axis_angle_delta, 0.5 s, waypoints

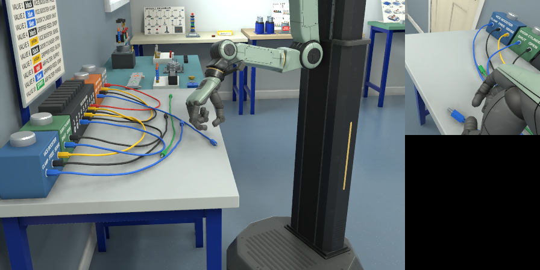R 449 88 895, -9 25 -96, 99 11 -7, 10, tips 22 35 128, 24 77 131, 8 52 90, -13 49 79. Base. Camera 1055 1239 1357, -42 -84 -35, -89 45 -1

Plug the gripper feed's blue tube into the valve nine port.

position: 0.1 1.7 -4.4; gripper: 1.0; thumb: 0.0 0.0 0.0; index: 0.0 -0.1 0.0; middle: 0.0 -0.1 0.0; ring: 0.0 0.0 -0.1
base: 0.0 0.0 0.0
